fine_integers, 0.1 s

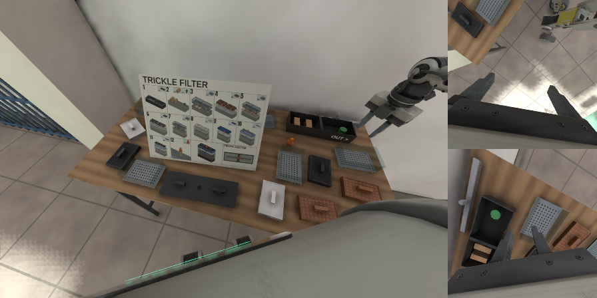R 338 -611 116, 0 0 -100, -99 -17 0, 38. L 260 390 282, 0 0 -100, -100 0 0, 110. Base. Head -15 54. Camera 111 -19 510, 57 -15 -81, -26 -97 0
33754,-61066,11649,-23996,20274,-66,3812,25960,39026,28248,-22245,22153,15,11000,0,0,0,-2582,9452

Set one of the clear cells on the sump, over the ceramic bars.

32400,-60708,11849,-22430,21999,-66,3812,25947,39028,28251,-22244,22151,12,11000,-2,-4,0,-2582,9452
